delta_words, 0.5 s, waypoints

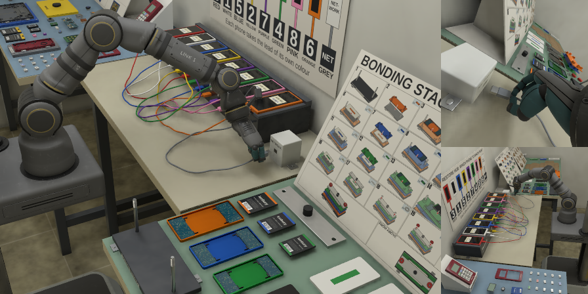R 108 773 1162, 19 97 13, 35 6 -93, 0, tips 13 33 90, 16 44 92, 5 38 53. Base. Camera 802, 1 54 84, 100 -2 0

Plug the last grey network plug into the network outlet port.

R right 6 down 1 away 2 tipaway 3 cw 4t503509495i501492494m500500500 B500500500
